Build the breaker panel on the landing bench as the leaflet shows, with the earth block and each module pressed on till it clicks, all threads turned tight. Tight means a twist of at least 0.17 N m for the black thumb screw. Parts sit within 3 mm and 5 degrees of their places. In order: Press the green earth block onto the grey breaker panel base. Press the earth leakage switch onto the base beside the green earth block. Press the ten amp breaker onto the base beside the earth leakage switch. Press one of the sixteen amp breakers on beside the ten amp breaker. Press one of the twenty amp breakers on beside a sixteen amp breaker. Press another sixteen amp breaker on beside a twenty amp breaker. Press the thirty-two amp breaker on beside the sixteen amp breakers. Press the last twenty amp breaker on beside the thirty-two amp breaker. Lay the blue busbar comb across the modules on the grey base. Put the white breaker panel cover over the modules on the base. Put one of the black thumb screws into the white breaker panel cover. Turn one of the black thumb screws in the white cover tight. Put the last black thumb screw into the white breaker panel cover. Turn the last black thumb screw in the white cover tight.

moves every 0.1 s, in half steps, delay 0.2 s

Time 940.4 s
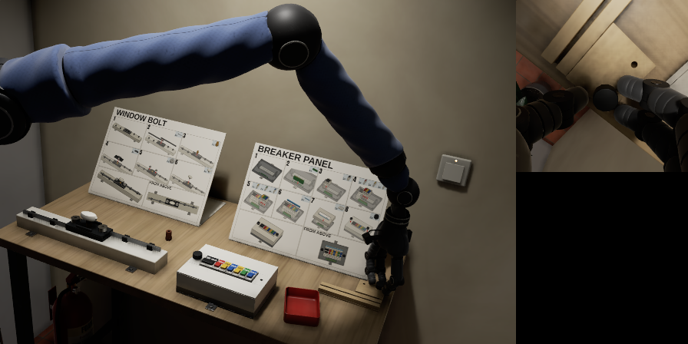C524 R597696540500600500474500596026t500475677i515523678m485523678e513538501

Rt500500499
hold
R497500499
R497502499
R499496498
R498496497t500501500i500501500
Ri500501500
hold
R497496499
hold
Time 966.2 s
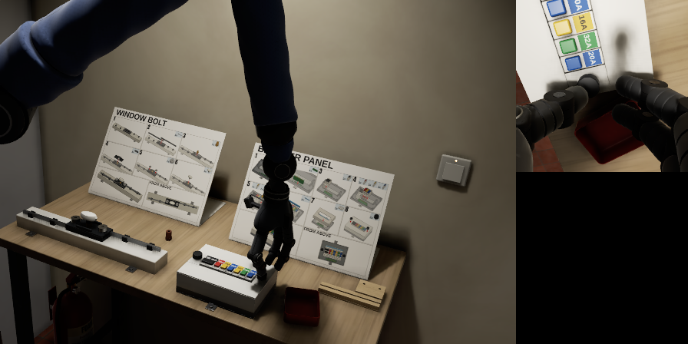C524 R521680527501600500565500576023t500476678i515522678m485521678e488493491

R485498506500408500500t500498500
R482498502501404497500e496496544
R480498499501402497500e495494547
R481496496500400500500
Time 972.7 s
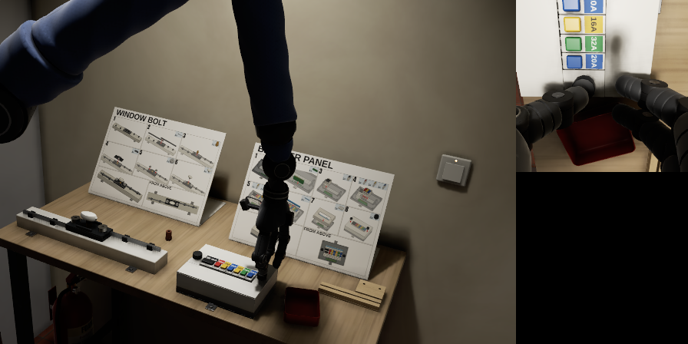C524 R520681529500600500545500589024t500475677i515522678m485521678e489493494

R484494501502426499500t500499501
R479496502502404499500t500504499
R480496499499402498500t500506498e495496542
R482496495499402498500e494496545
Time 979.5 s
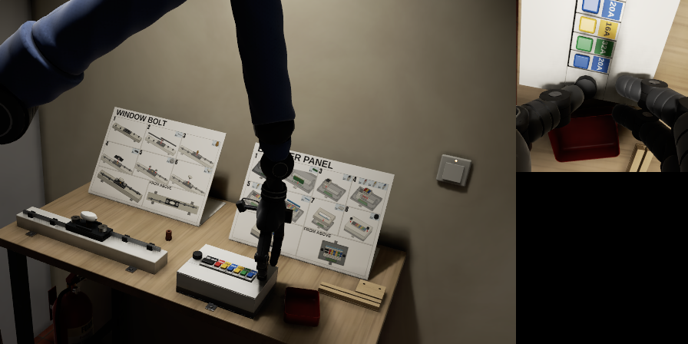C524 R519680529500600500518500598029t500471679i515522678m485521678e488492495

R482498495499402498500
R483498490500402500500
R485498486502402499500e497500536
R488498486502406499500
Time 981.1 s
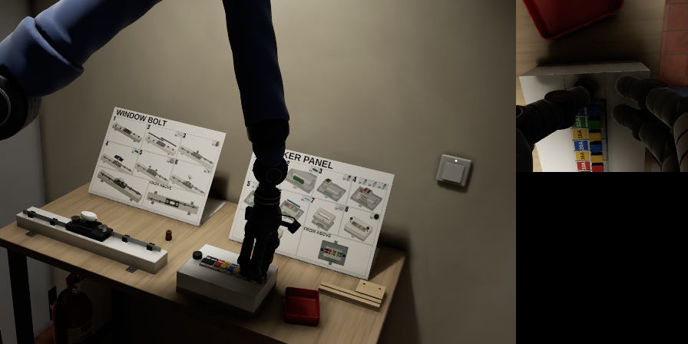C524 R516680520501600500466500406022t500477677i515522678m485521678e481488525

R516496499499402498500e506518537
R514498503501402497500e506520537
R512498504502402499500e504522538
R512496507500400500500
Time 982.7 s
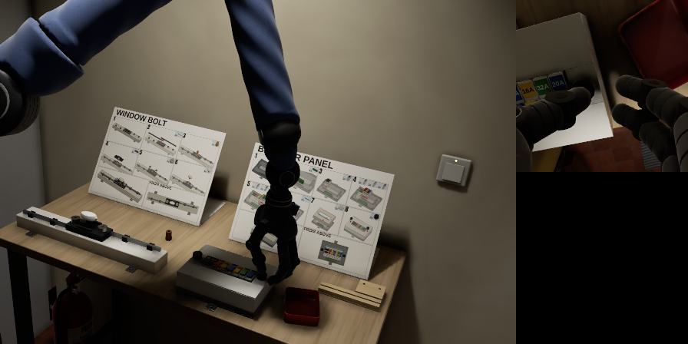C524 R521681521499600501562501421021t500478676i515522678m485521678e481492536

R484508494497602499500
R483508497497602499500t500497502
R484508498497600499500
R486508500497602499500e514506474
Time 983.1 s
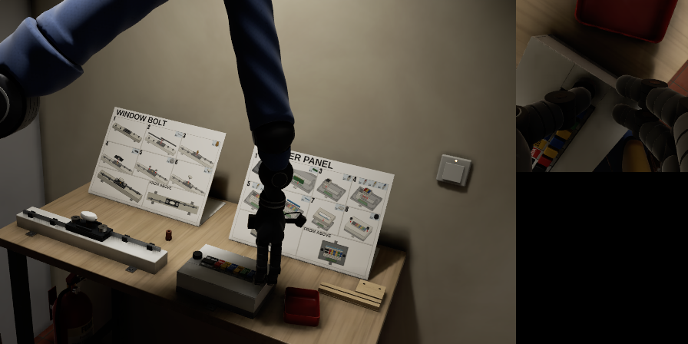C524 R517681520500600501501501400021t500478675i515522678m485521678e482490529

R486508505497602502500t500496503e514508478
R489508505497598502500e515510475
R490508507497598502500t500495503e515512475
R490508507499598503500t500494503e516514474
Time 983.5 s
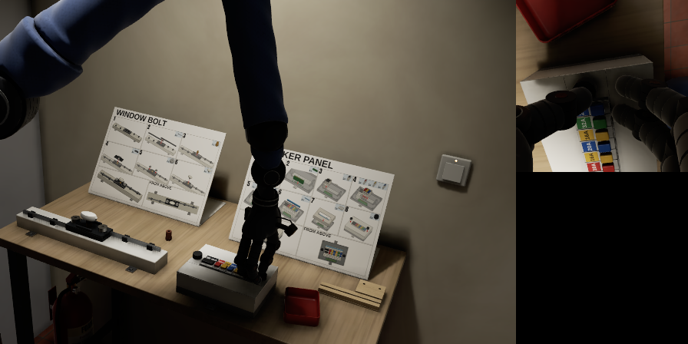C524 R514681522501600501434501425020t500479676i515522678m485521678e482488521

R493508507499598503500t500493503
R496508508499596503500t500492503
R498508511499596506500
R500508510501598504500t500491503
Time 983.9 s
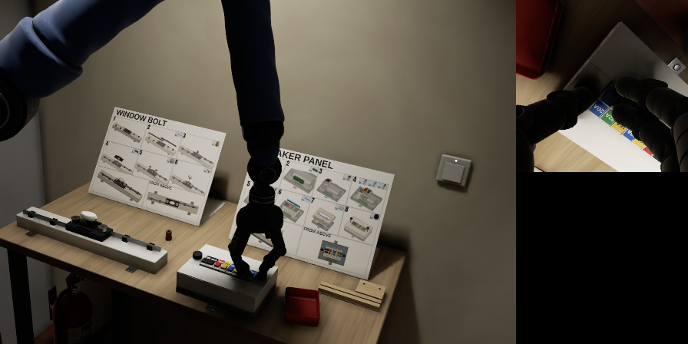C524 R513681525502600501400502494020t500480676i515522678m485521678e483488513

R501510509501598504500e522522475
R503510508501598504500t500491503
R506510508501600504500
R509510506502600503500t500491503
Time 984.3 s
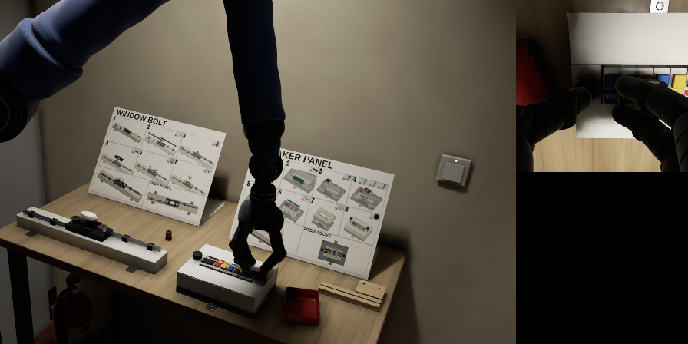C524 R514681527501600500415501553021t500478676i515522678m485521678e484488509

R511510502502602503500
R513510501502602503500t500491503e525528466
R512510499503602501500e524528467
R512510497503604501500e524528460
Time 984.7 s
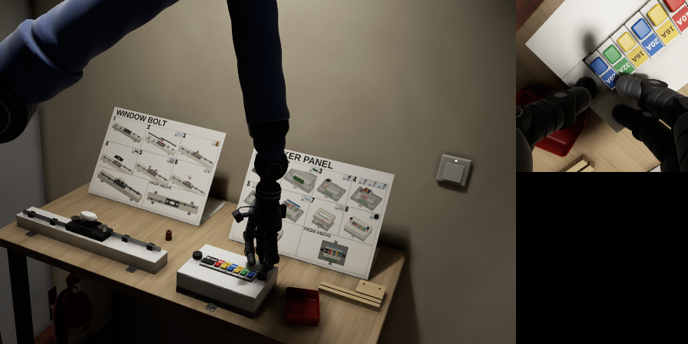C524 R517681529501600499472501596021t500478676i515522678m485521678e487491502

R513510494503598501500e524528460
R506510494503562501500e519524475
R499510496503524501500
hold
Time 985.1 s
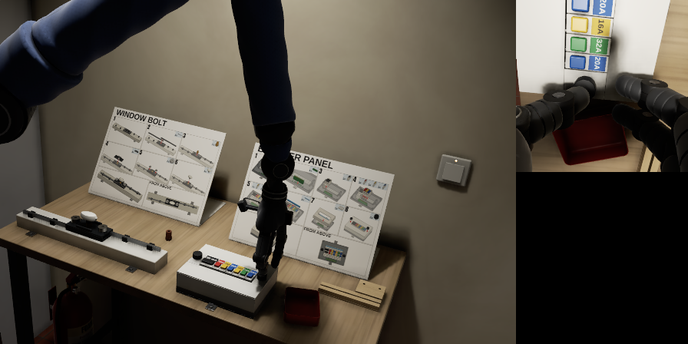C524 R520681529500600499541501591023t500476677i515522678m485521678e489493495

Rt500493502
R496508498
R496500498
R493492497502494499500
R489492498502458499500t500495502
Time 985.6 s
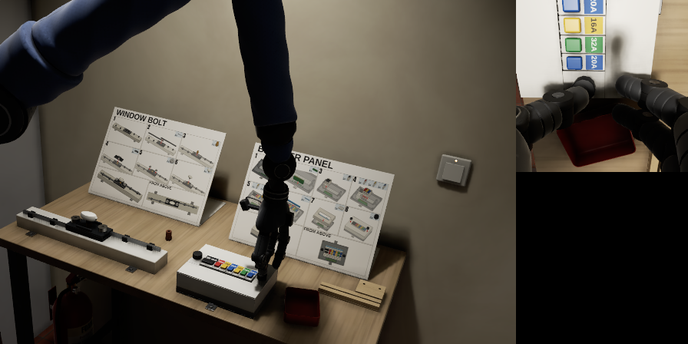C524 R520681529500600499545501589024t500475677i515522678m485521678e489494494

R483494500502420499500t500502500
R478496500502402499500t500506499
R480496499501402497500t500506498e495494542
R483498497501402497500
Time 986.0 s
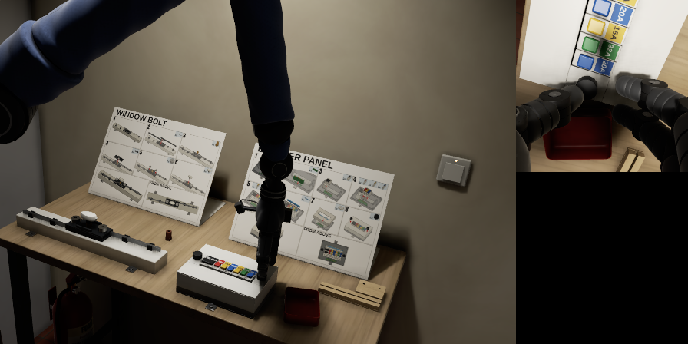C524 R518680529500600500506500600028t500471679i515522678m485521678e488492496

R483498492500402500500t500502499
R485498488500404500500
R488498486499404498500
R490498485499406498500e497502538
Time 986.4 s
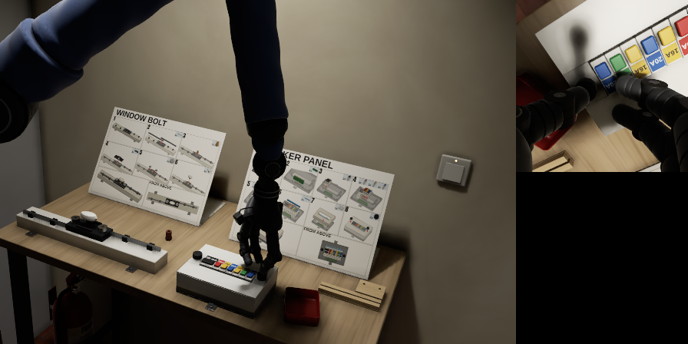C524 R515680528500600500437500578023t500476677i515522678m485521678e485489503

R492498484500406500500e497502536
R493498483500404500500e500504532
R498498482502406499500e500506529
R500498483502406499500
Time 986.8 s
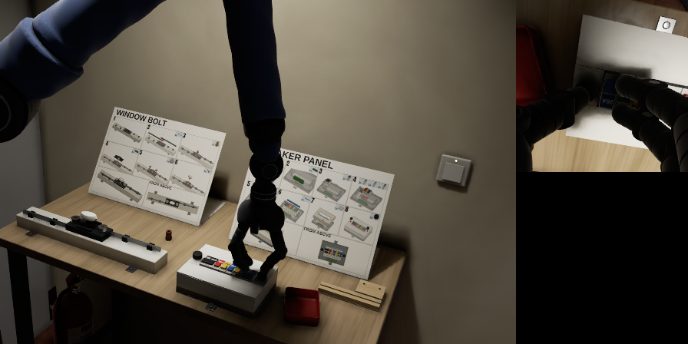C524 R513680525500600500402500518023t500476677i515522678m485521678e483487511

R502498482499406498500
R504496485499406498500
R507498486502406499500
R510498486502406499500e505514533
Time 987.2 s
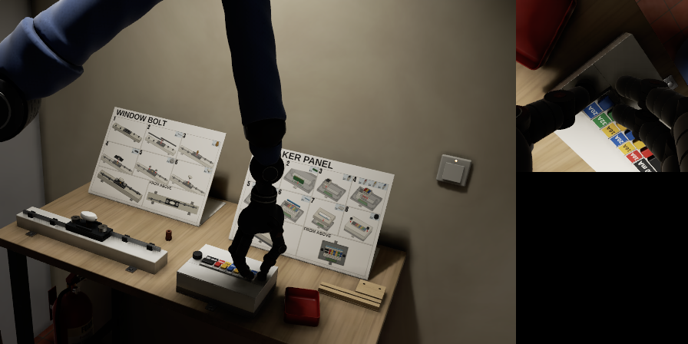C524 R514680522500600500414500450023t500476677i515522678m485521678e481487517

R513498487499402498500
R514496493499402498500
R515498497502402499500
R513498498502402499500
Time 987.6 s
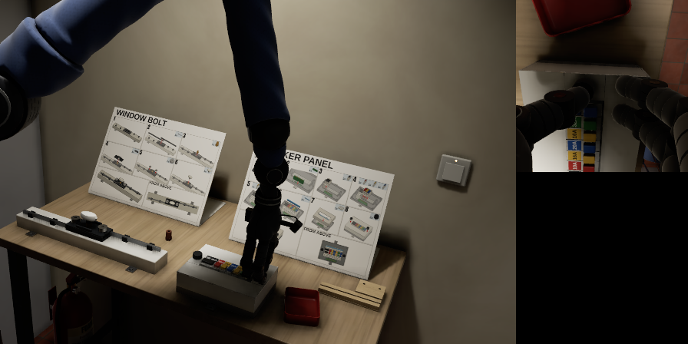C524 R516680520500600500468500405023t500476677i515522678m485521678e481488524

R513498498499402498500e505520543
R514496503499400498500e504520545
R513496508502400499500e504520541
R511498509502400499500
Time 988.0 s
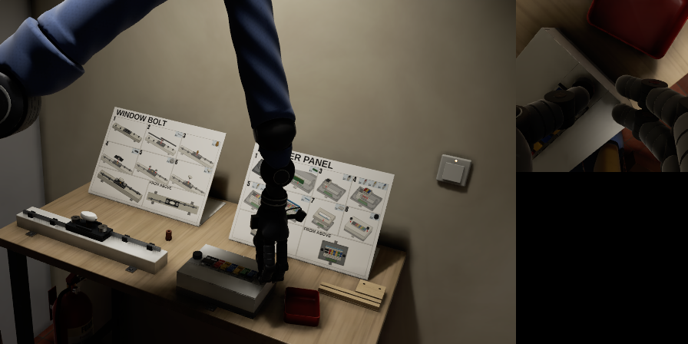C524 R520680520500600500549500413023t500476677i515522678m485521678e480490534

R507500510499398498500
R505502511499396498500
R502506511502414499500
R502510506502454499500
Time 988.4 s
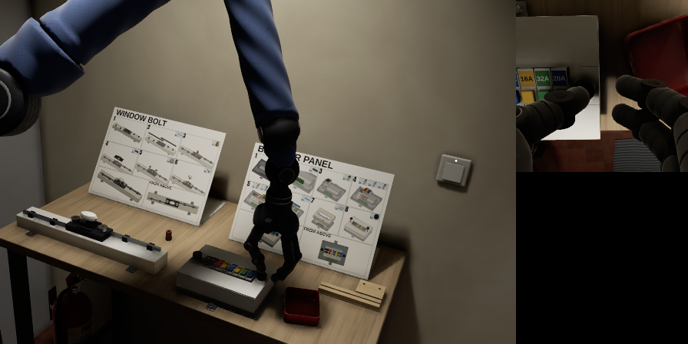C524 R522681523500600500592499462023t500476677i515522678m485521678e479492541

R501512497500504500500
R498512489500554500500e521514481
R496510483502590499500e521506464
R493510483502604499500e520502455
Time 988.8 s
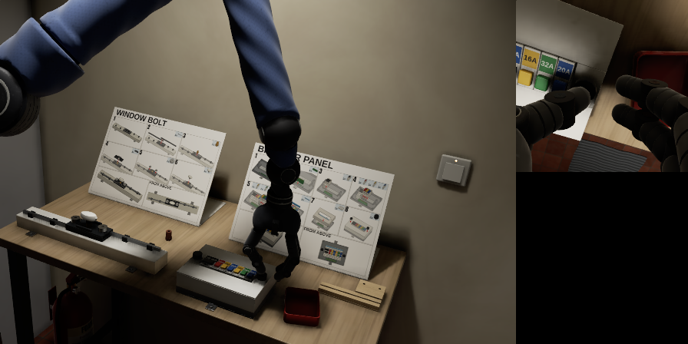C524 R522681524499600500598500481022t500477676i515522678m485521678e479494545

R489510483499606498500
R487508487499604498500
R486508490499602498500
R486508493499602498500
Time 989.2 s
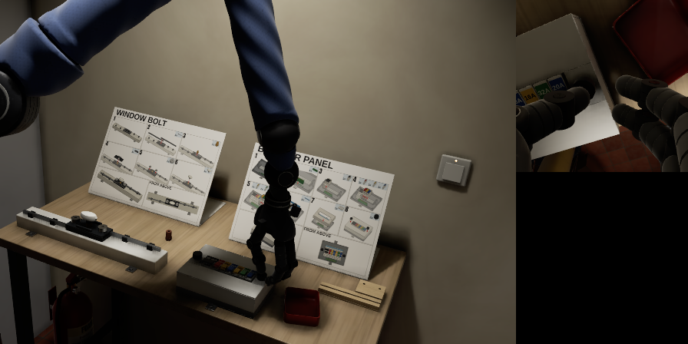C524 R520681521499600501560501420022t500477676i515522678m485521678e481492536

R485508496497602499500e514504471
R484508498497600499500t500499502e513506477
R484508498496602501500e514506474
R484508501497602502500e514508471
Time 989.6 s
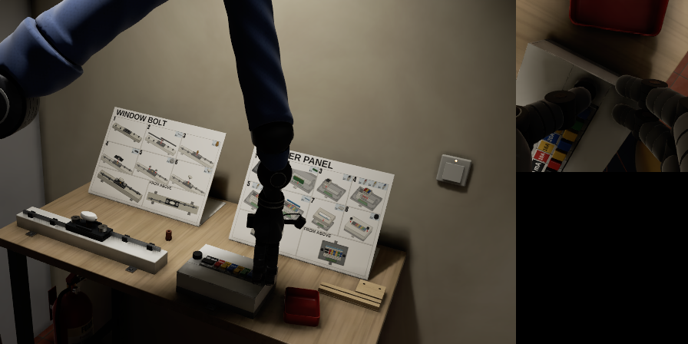C524 R517681520500600502491502400021t500478676i515522678m485521678e482490527

R485508503497602502500e515510473
R489508505497598502500t500497502e515512475
R490508507498596504500e518514476
R491508508498598504500t500496502e519516475
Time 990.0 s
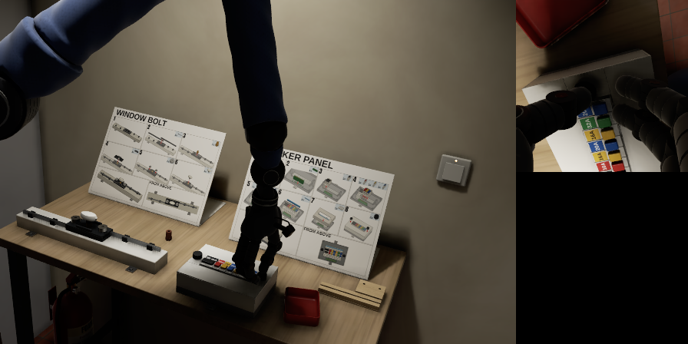C524 R514681522501600501421502439020t500479676i515522678m485521678e482488518

R492508510499598503500t500495502e519516475
R494508509499598503500
R497508509501598504500t500494502
R501508509501596504500
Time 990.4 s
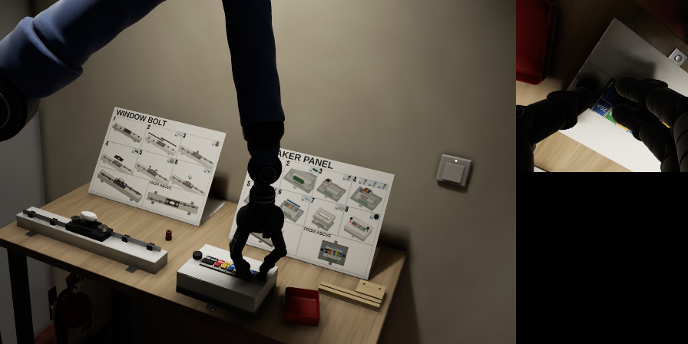C524 R513681525502600501400502496020t500479676i515522678m485521678e483488514

R504508509501598504500t500493503
R506508508501598504500e523524473
R507508507502600503500e523526473
R509510506502602503500t500492502
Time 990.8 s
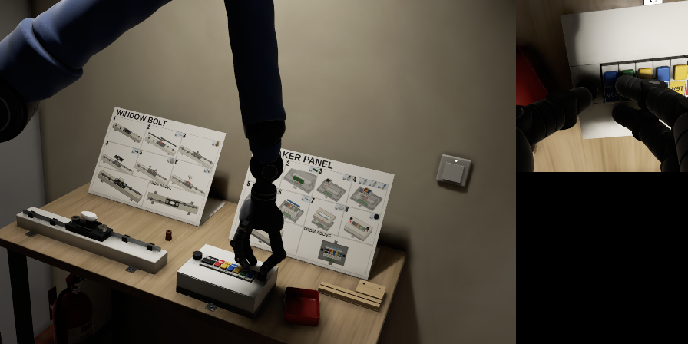C524 R515681528501600500427501569020t500479676i515522678m485521678e485489506

R509510503502602503500
R512510499504600502500
R512508497503602501500
R514508495503604501500t500493503e523528463
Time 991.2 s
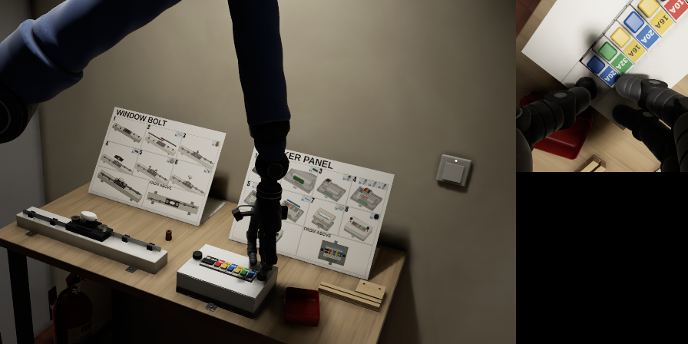C524 R518681529501600499492501600022t500478676i515522678m485521678e488492498

R508508494503578501500e519524475
R501508497503538501500
R496510498
hold
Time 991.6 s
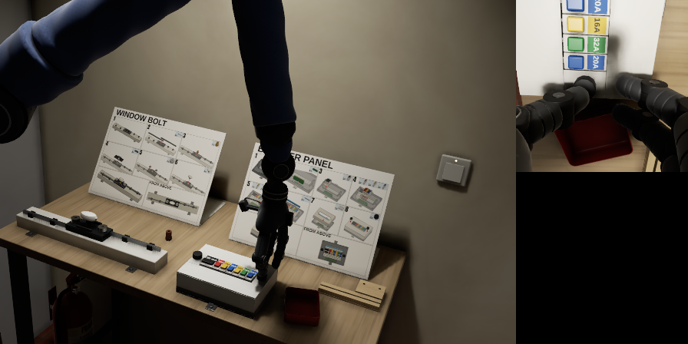C524 R520681529500600499544500590023t500476677i515522678m485521678e489494494

hold
R496504498t500495502
R496494498
R490492500502476499500
R484492501502434499500t500499501
R479494502502408499500t500504499
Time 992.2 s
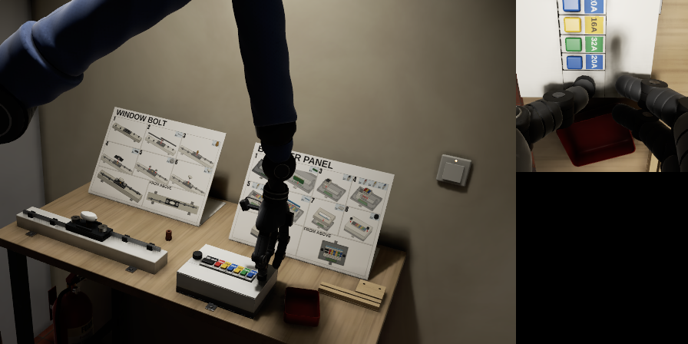C524 R520681529500600500543500590027t500473678i515522678m485521678e489493493

R480496499499400498500t500505498e495496542
R482498495499400498500e496496544
R483498492500402500500e497498538
R484498491502402499500e497498536
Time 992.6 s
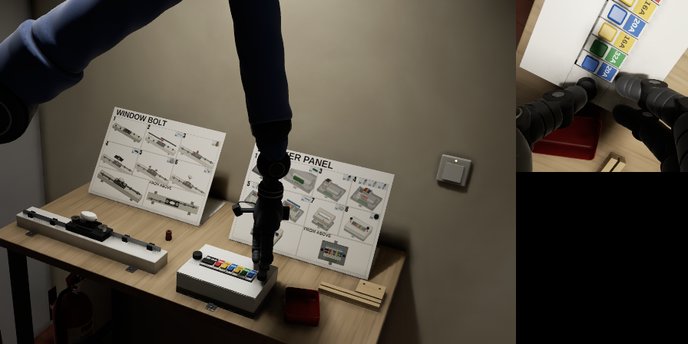C524 R517680529501600500477500597024t500476677i515522678m485521678e486490501

R487500487502402499500
R488498486499404498500
R490498482499406498500
R493498483500408500500
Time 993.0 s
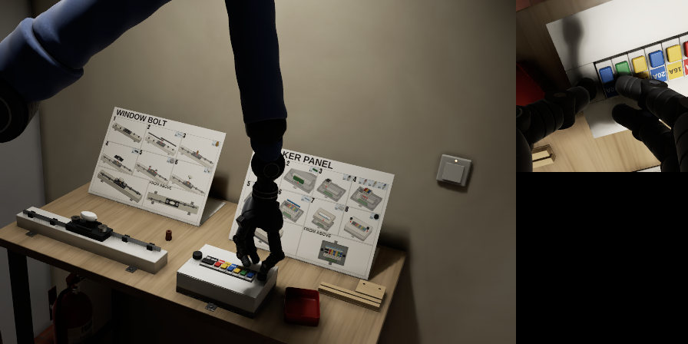C524 R514680528500600500423500564023t500477677i515522678m485521678e484488506

R496498483500408500500e500506532
R499498481499404498500e499506534
R500498483502406499500e501508530
R504496485502406499500
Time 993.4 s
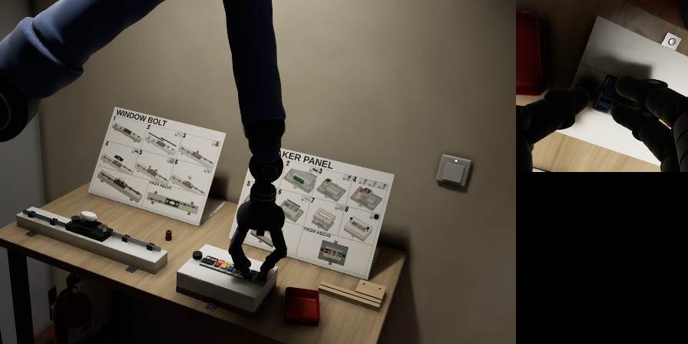C524 R513681524500600500401500490023t500477677i515522678m485521678e482487514

R507496486499406498500
R508498487499406498500
R511498488500404500500
R512498489502404499500e506516534
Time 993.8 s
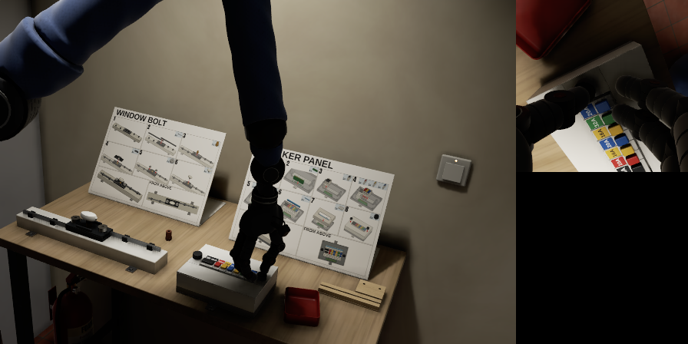C524 R514680521500600500431500427023t500477677i515522678m485521678e481487521

R514498493501404497500
R515498497501402497500
R514496500500402500500
R514496503500402500500
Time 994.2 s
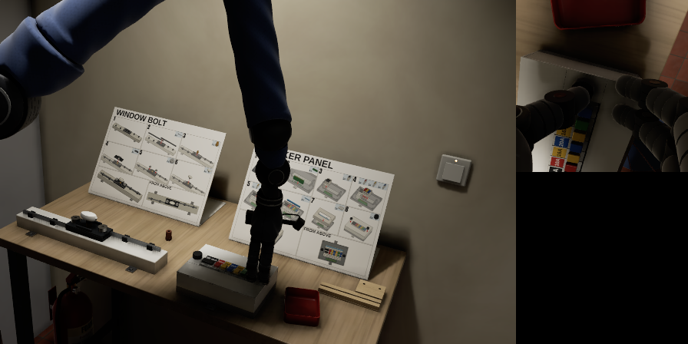C524 R518680520501600500497500400023t500477677i515522678m485521678e481489528

R513498505501402497500e504520541
R510498508501400497500e501522545
R510498510500398500500e501524545
R506502513500398500500e505526543
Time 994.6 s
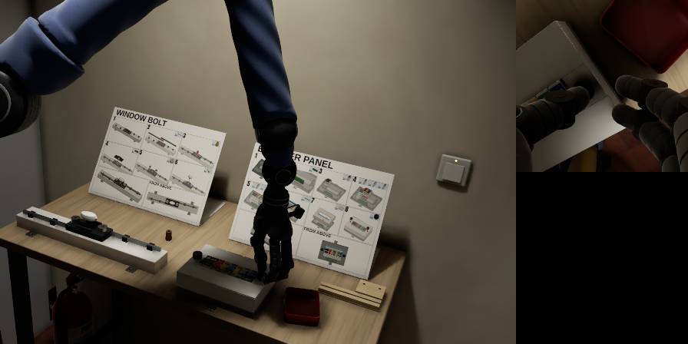C524 R521680521501600500565500424023t500477677i515522678m485521678e479491537

R503506512502402499500e505526540
R502508506502436499500
R500512500500480500500
R499512491500534500500
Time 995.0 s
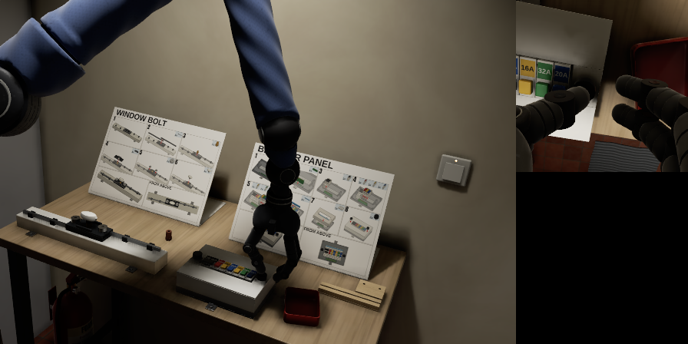C524 R522681524500600500598500480022t500477677i515522678m485521678e479494545

R496510483501578497500
R493508483501598497500
R490508482499604498500
R488508486500602500500e519504463
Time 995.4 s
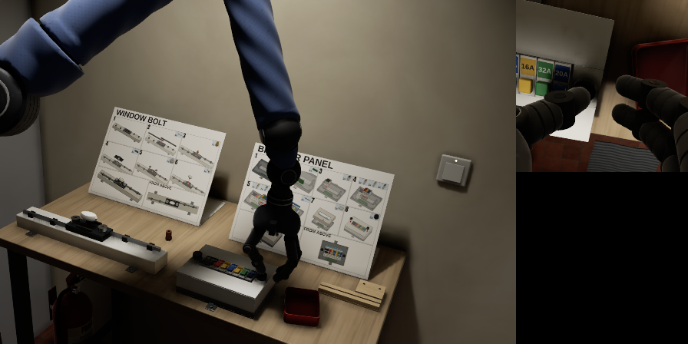C524 R522681522500600500590501456022t500478676i515522678m485521678e480493539

R486508490499602498500
R484508491499602498500t500499502
R484508494497604499500
R485508496497604499500
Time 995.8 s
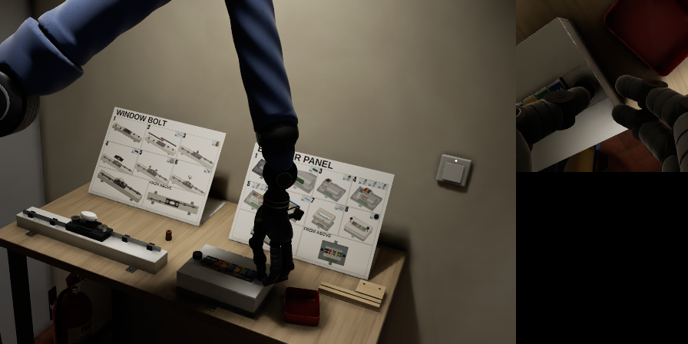C524 R520682520499600501545501411022t500477676i515522678m485521678e481491533

R484508498497602499500
R486508500498598501500e515508475
R487508502497598502500t500497502
R488508503497600502500t500496502
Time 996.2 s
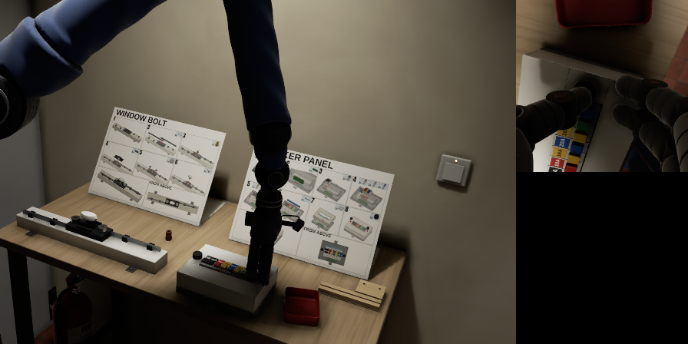C524 R516681520501600502472502404021t500479676i515522678m485521678e482489523

R488508508497600502500
R491508508498598504500t500495502
R493510507499598503500e518518476
R494510509499600503500t500495502e519520478
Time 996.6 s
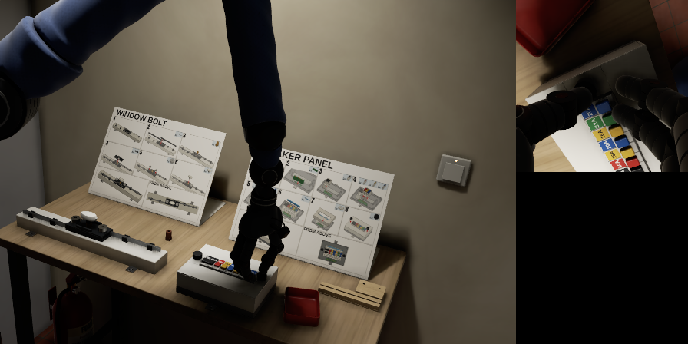C524 R514681523501600501416502446020t500479676i515522678m485521678e483488517

R496512508499600506500t500494502e523524477
R498514508499598506500
R500516507501598504500
R502516506501600504500
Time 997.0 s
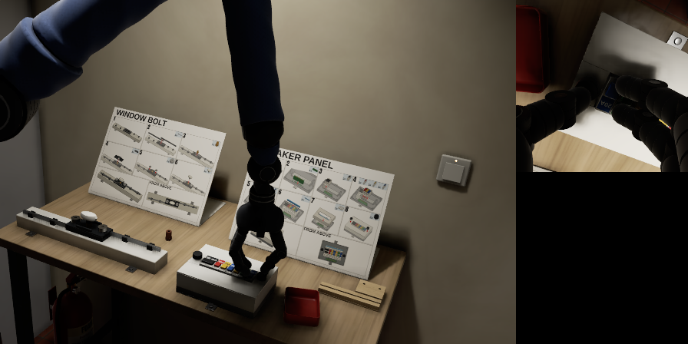C524 R514682526502600501401502514021t500478676i515522678m485521678e484488511

R503516505502600506500
R503516505502600506500t500495503
R504516502503602505500e528534467
R504518499505602504500e527534465
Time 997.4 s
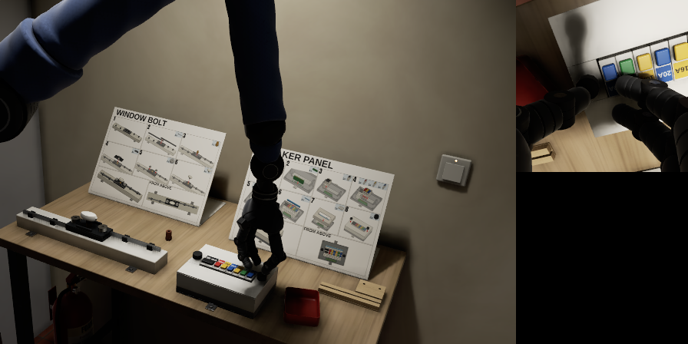C524 R516682529503600499435502576022t500477676i515522678m485521678e486490505

R505518497506602506500e528536459
R503518498506598506500
R497518499505568504500
R491518501
